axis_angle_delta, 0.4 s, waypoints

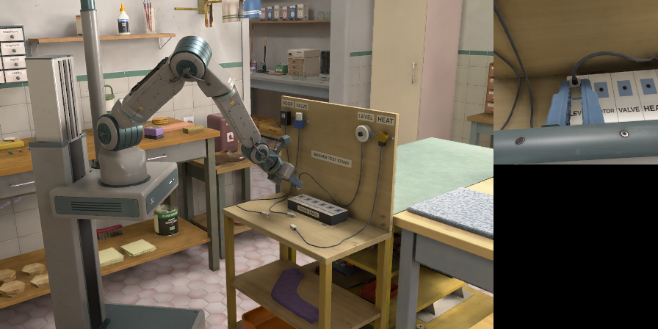R 599 139 87, 53 56 -64, 73 -69 0, 11. Base. Camera 709 -1479 615, -16 95 -27, 99 16 -2

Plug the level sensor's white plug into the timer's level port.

position: 0.4 0.3 -1.0; rotation: 0.69 -0.73 -0.02 3.9; gripper: 0.0
base: 0.0 0.0 0.0
